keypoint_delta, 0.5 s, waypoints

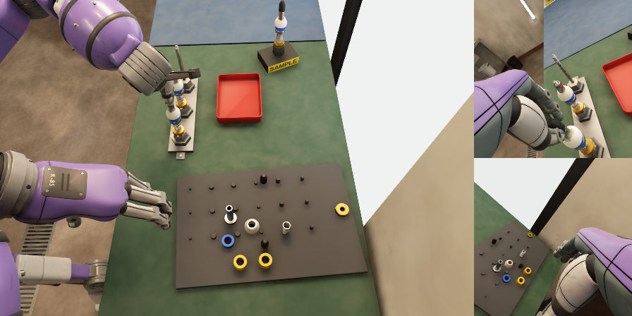R -175 424 171, 0 100 0, 98 0 17, 96, tips 15 -12 123, 21 106 124, 4 106 125, -13 107 122. L -187 616 536, 0 100 0, 27 0 -96, 10, tips 15 -34 125, 24 -59 126, 7 -60 125, -10 -41 62. Base. Camera 806, -3 86 51, 100 4 0

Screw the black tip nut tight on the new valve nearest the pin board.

R500500500 L498500501481500511522500484t501488496i499507498m499504499r500499495 B500500500
